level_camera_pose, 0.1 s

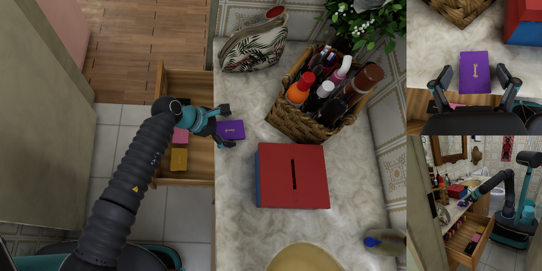R 113 786 325, 76 64 7, 10 0 -100, 88. Camera 1062, 4 93 36, 100 -4 0
R528696331576564507510500400088

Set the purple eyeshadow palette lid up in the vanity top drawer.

R528696331576564507510500400050
